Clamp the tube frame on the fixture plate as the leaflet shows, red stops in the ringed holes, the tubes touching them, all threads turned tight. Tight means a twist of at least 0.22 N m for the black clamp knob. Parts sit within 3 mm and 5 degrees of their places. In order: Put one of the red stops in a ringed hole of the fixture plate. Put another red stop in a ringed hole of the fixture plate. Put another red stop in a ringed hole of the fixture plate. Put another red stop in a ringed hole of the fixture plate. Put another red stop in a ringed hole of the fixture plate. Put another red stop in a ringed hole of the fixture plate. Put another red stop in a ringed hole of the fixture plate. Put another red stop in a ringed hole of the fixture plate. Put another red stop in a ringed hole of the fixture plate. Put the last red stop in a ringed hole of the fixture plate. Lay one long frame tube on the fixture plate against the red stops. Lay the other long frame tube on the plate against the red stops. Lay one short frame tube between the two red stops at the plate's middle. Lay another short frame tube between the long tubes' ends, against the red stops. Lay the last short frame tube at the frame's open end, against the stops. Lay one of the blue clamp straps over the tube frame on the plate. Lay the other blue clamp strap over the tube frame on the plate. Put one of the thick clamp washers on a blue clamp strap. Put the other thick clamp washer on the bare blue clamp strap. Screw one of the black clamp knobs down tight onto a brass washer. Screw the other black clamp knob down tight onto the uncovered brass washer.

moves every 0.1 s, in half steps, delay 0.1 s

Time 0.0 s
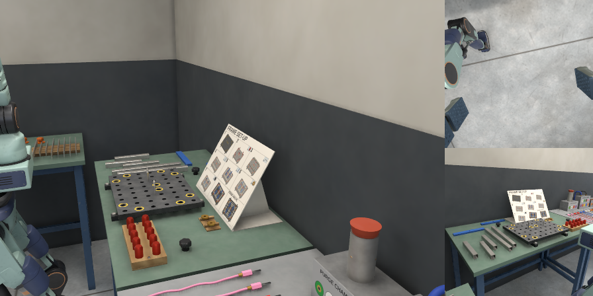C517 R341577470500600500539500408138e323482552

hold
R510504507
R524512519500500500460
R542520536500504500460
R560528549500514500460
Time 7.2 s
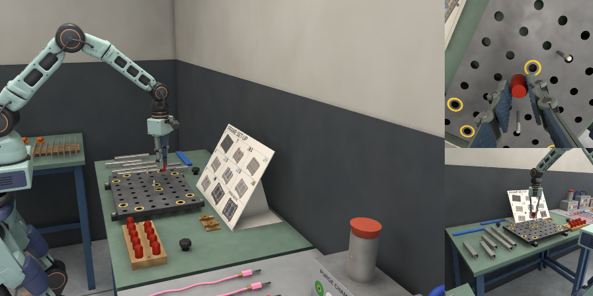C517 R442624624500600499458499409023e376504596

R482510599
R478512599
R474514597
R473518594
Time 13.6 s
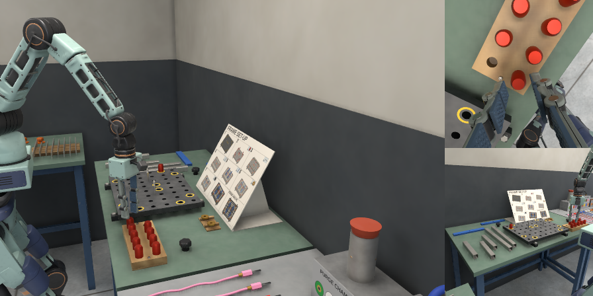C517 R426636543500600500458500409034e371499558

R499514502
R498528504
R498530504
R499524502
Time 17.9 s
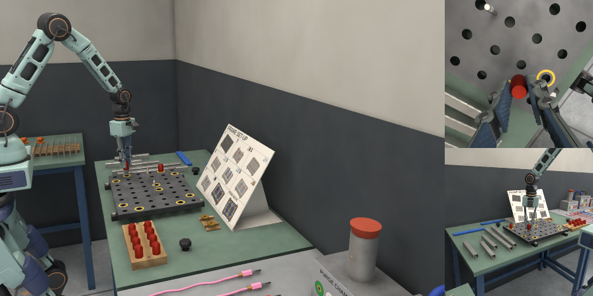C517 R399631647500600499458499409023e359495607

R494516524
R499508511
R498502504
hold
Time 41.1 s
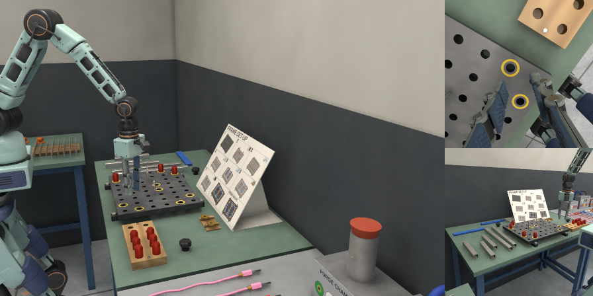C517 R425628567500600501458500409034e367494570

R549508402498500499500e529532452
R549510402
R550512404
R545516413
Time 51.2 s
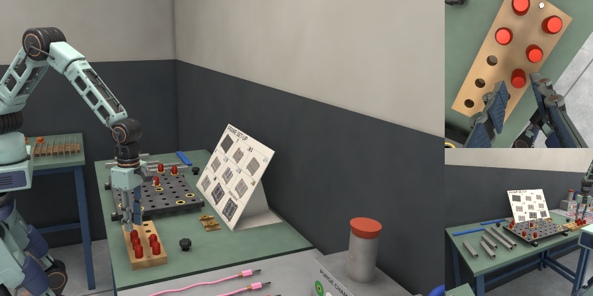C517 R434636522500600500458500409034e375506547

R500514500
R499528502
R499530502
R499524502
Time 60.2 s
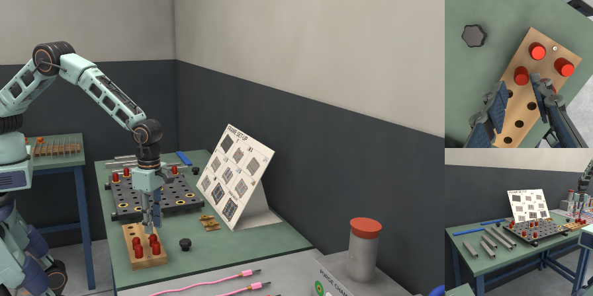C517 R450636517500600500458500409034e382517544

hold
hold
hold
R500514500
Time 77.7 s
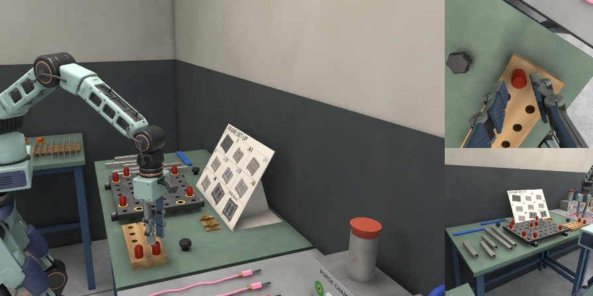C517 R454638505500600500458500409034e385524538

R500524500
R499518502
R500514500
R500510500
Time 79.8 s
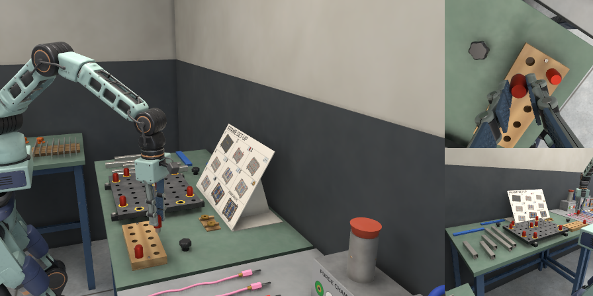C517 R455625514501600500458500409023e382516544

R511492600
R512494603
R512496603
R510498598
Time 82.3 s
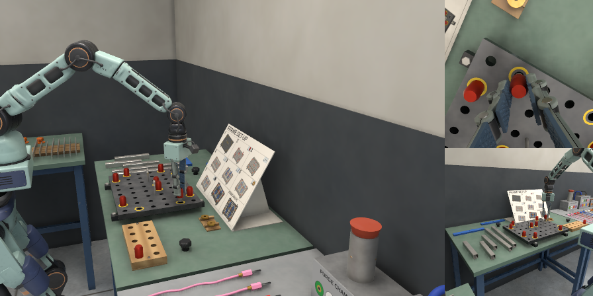C517 R463636585500600500458500409023e391517578

R500518500
R500518500
R500514500
hold
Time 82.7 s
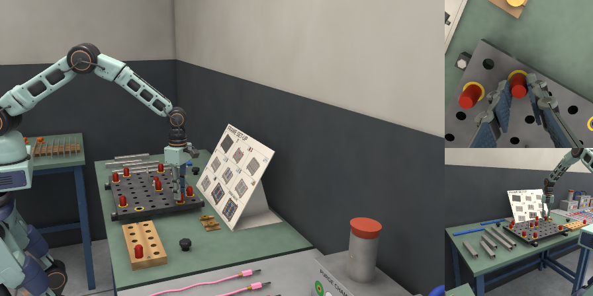C517 R463641585500600500458500409023e392519578

hold
R500502500500500500511
hold
hold
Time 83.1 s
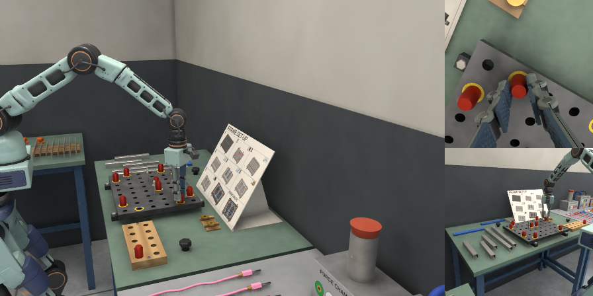C517 R463641585500600500458500409024e392520578

hold
R500496500
R500478500e493490492
R499458497
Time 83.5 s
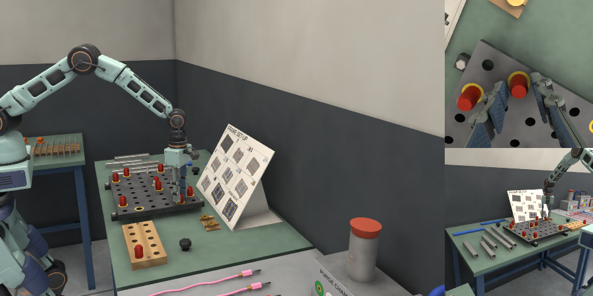C517 R463641585500600500458500409034e392520578

R496438482
R491430466
R482448434
R477474407
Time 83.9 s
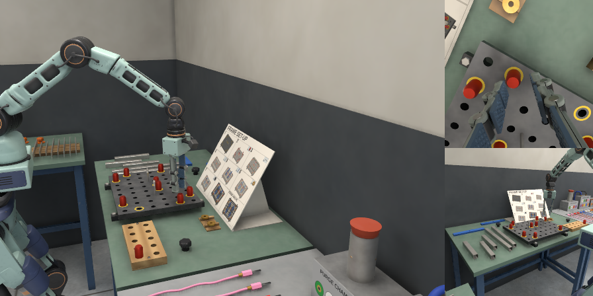C517 R462629581500600500458500409034e387513575

R474496394
R475506392
R475510392
R475510392
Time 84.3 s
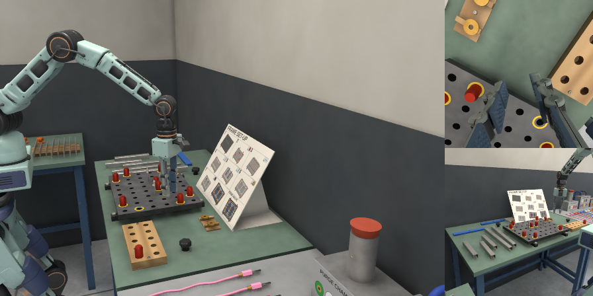C517 R456626559500600500458500409034e383509565

R474508394
R474510394
R474510394
R475512392
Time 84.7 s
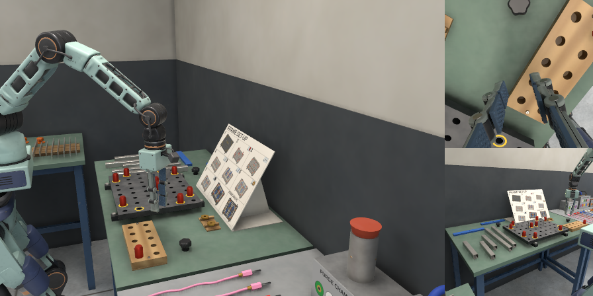C517 R451628539500600500458500409034e380509554

R474514394
R475516397
R478518412e492522451
R483520433
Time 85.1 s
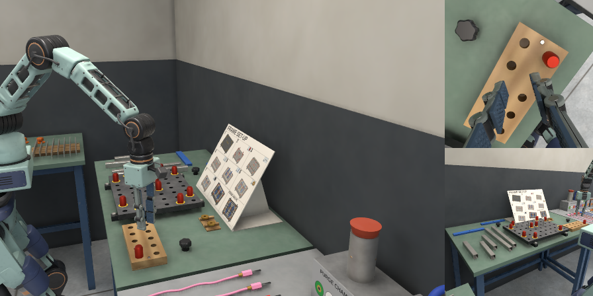C517 R445631512500600500458500409034e378513542

R489520456
R495518475
R498512487
hold
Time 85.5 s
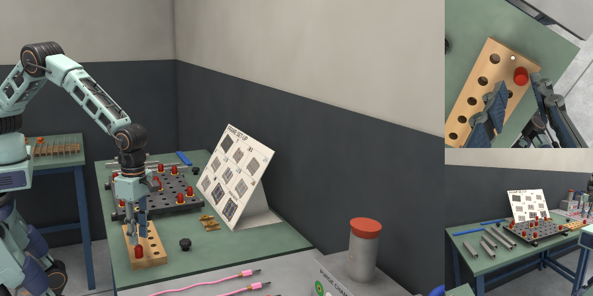C517 R442636501500600500458500409034e378517535

R500500500
hold
R499502502
R499514502
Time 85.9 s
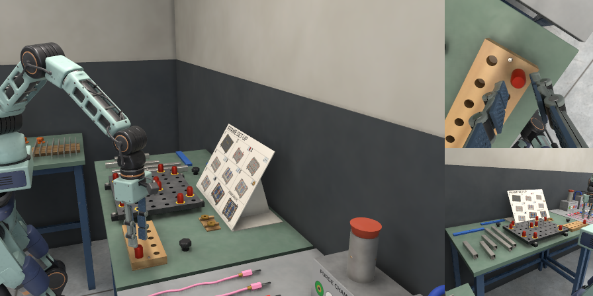C517 R442636501500600500458500409034e378517535

R499526502
R500530500
R500524500
R500518500
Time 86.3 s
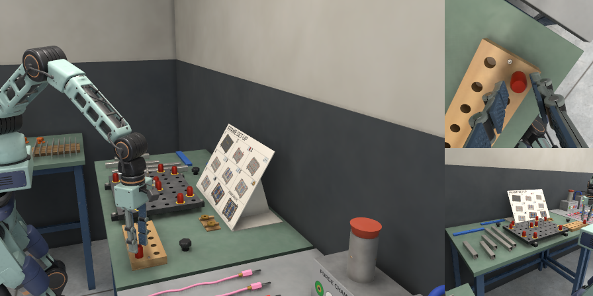C517 R442641501500600500458500409034e379519535

R499514502
R500512500
R500508500
R500504500
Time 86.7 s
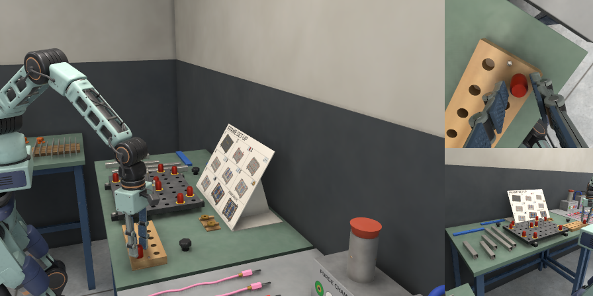C517 R442644501500600500458500409034e380521534

hold
R500500500500500500466
hold
hold
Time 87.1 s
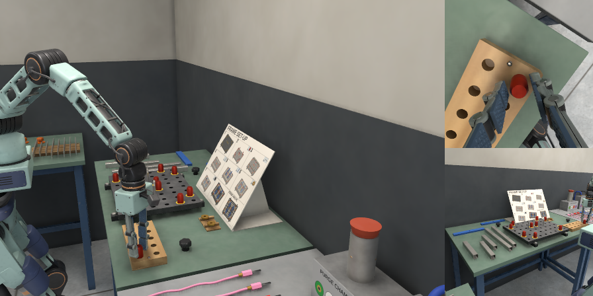C517 R442645501500600500458500409034e380521534

hold
hold
hold
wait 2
R500482500
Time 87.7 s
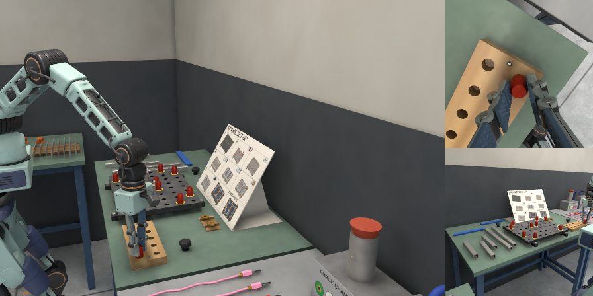C517 R442645501500600500458500409023e380521534

R499460502
R499438506
R497426514
R493426539
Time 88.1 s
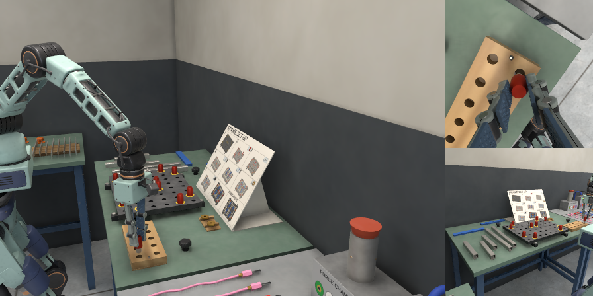C517 R442635502500600500458500409023e378517536

R486440565
R482468586
R482490595
R481504596
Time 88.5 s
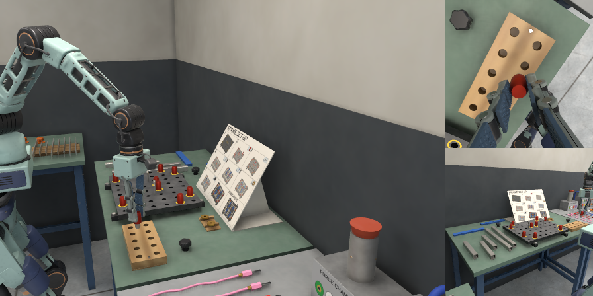C517 R438625517501600500458500409023e372505545

R480508598
R480508598
R480508598e490482536
R480510595
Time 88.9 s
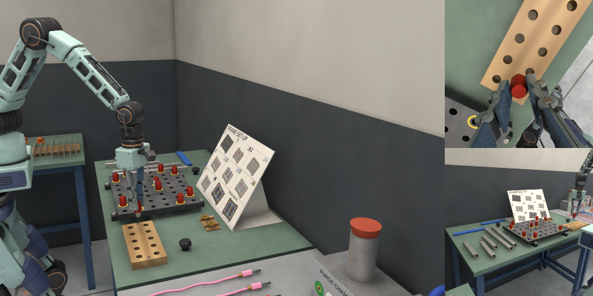C517 R434626539500600499458500409023e370499555

R480512595
R481514596
R482516590
R484516575
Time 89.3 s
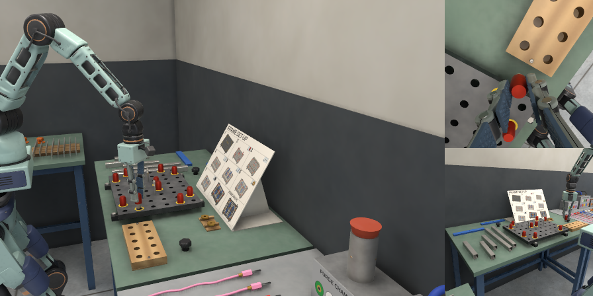C517 R430629560500600499458500409023e369496564

R487516556
R492518537
R495518522
R499510511
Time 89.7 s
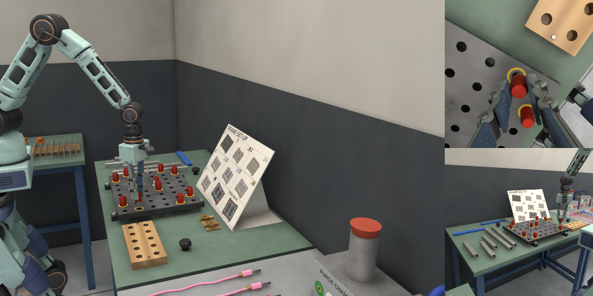C517 R427634571500600500458500409023e370496570

R501502503
hold
hold
R500504500
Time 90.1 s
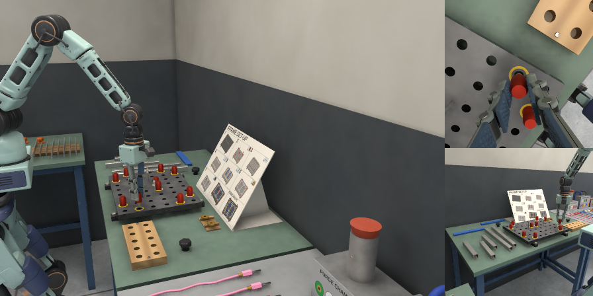C517 R427634572500600500458500409023e371497570

R500510500
R501514498
R500516500
R500518500
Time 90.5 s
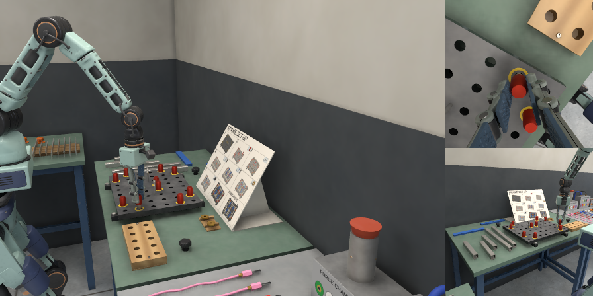C517 R428637572500600500458500409023e372498570

R500518500
R500516500
R500512500
R500506500
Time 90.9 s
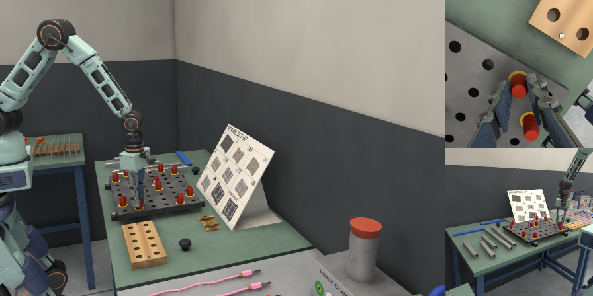C517 R428640572500600500458500409023e375500570

hold
hold
R500502500500500500511
hold
hold
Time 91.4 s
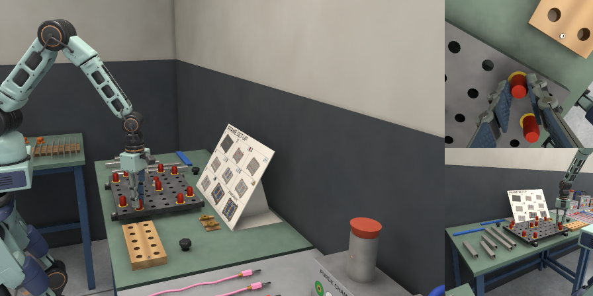C517 R428641572500600500459500409026e375501570

hold
R500490500
R500472500
R497450505
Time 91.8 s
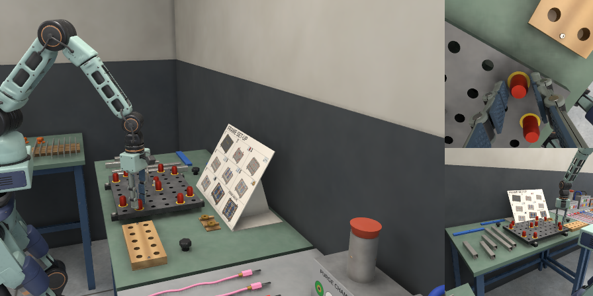C517 R428641572500600500458500409034e375500570

R492434516
R485438542500500500503
R476462573
R472486593500498500500
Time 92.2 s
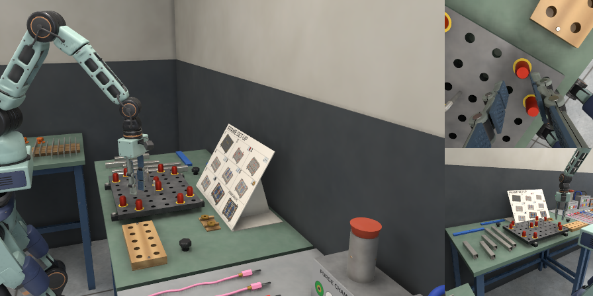C517 R426628576501600500458500409036e366493573

R472502598499492502500
R473510599501486503500
R477514601502478501500e507506531
R479514602500474500500e510508532
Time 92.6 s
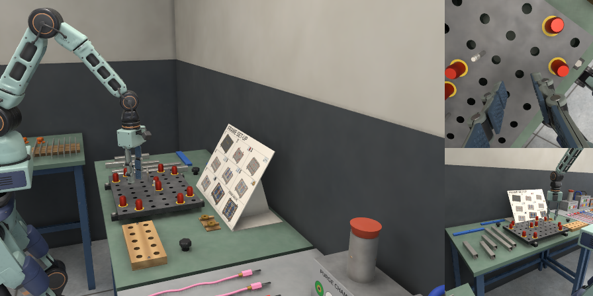C517 R420627598500600499464500407037e364492582

R481514601500474500500
R486514601502474501500
R489512603502472501500
R492512602500472500500
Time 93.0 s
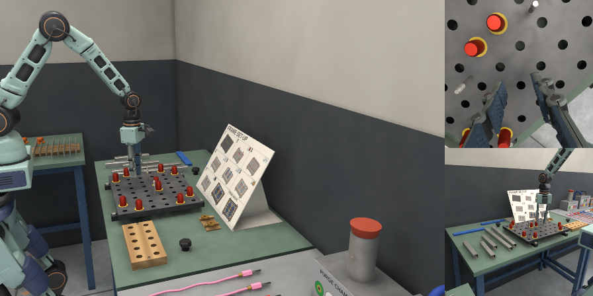C517 R416630620500600499483499401037e366494591

R495514605501472498500
R498514603503474499500
R503514603502474501500
R505514602500474500500
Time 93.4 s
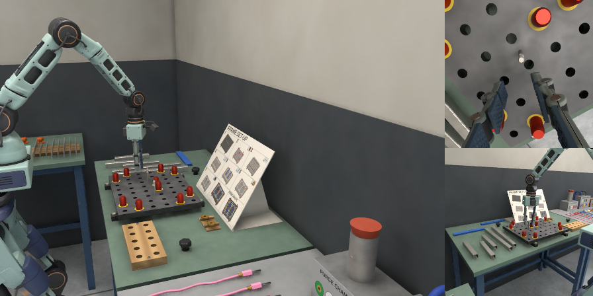C517 R415633643500600500504500400037e370500602

R507514603500474500500
R510514602503476499500
R514516598503480499500
R515514589501488498500
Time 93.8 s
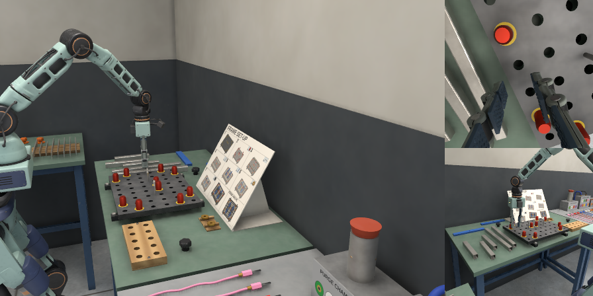C517 R417636666500600499523499403037e375510614

R512512572501496498500
R511512553
R510512537
R506510523
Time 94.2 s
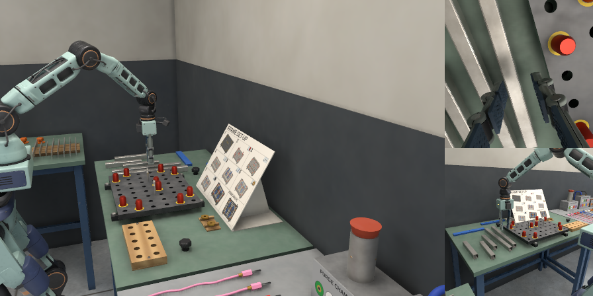C517 R419639682500600499529499404037e377521623

hold
hold
hold
hold
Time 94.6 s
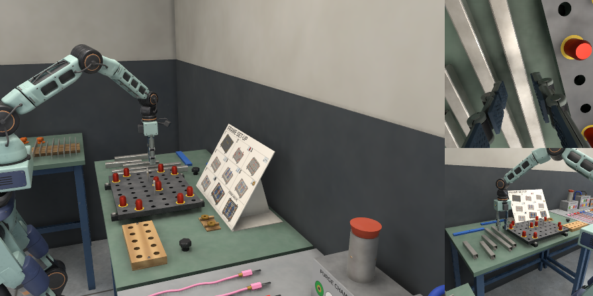C517 R420641685500600500529500404037e377523625

R503520499
R503538499
R503544499
R502536501500498500500
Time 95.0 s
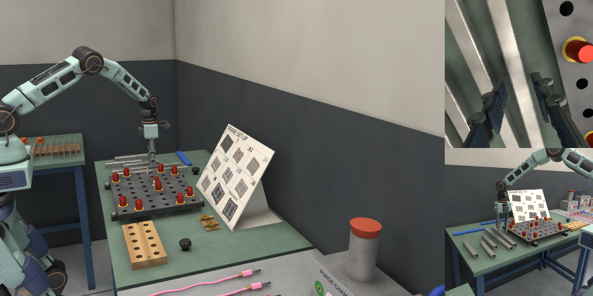C517 R420645685500600500529500404037e378525626

R502528501
R502520501e510514498
R500514500
R501508498
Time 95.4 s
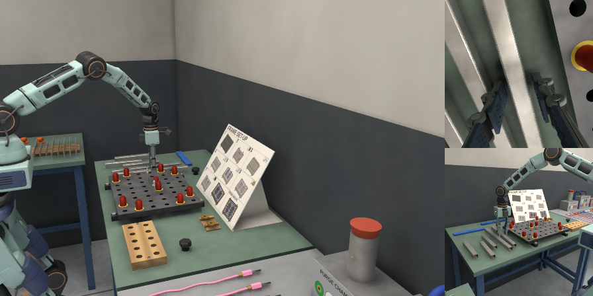C517 R421651685500600499530500404037e380530627

R500506500
R500502500
hold
R500500500500500500463
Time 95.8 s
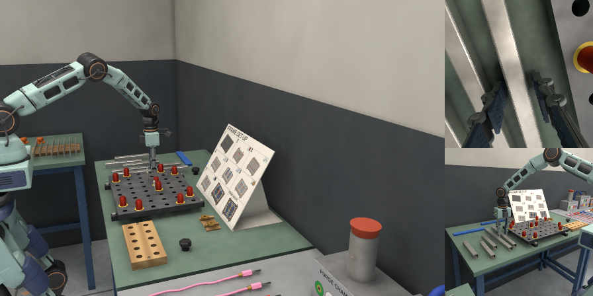C517 R421653685500600500530500404037e381530627

R500500500
hold
hold
hold
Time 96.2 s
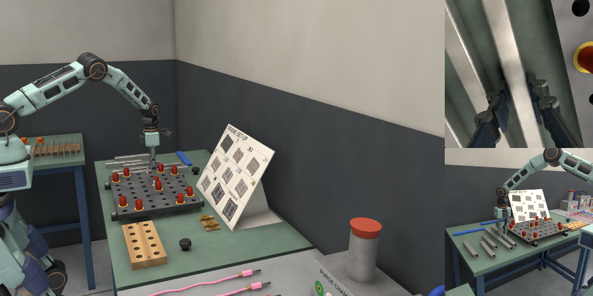C517 R421653685500600500530500404025e381530627

hold
R500478500
R499456497500502500500
R500430491500512500500
